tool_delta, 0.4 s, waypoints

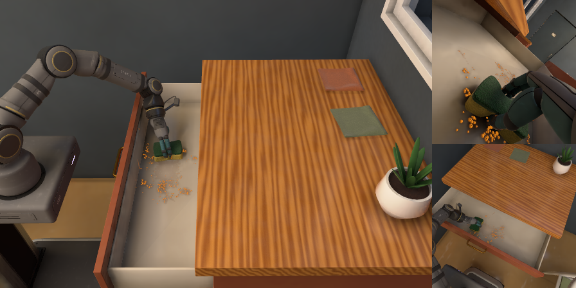R -162 898 872, 17 96 -22, 13 -24 -96, 36, tips 12 15 104, 18 64 106, 4 64 106. Camera 916, 0 71 71, 100 0 0

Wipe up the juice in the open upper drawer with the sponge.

R500499500500500500485t500504500i500495499m500495499
